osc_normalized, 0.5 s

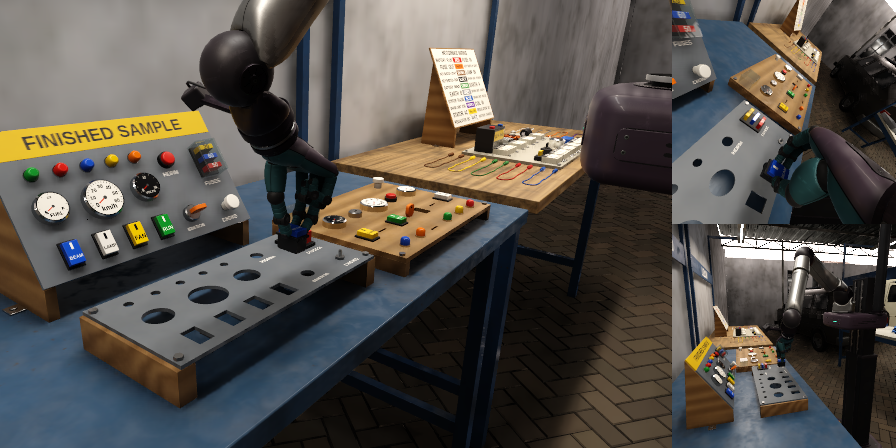R 484 161 96, 0 0 -100, 0 -100 0, 15, tips 15 32 124, 24 62 125, 7 62 125, -10 42 56, -22 42 51. Base. Camera 58 682 335, 53 -78 -33, -82 -57 4

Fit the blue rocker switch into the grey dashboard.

[-0.046, 0.739, -0.033, 0.000, 0.000, 0.000, 1.00, 0.000, 0.000, 0.000, 0.000, 0.000, 0.000, 0.000, 0.000, 0.000, 0.000, 0.000, 0.000, 0.000, 0.000, 0.000, 0.000, 0.000, 0.000]
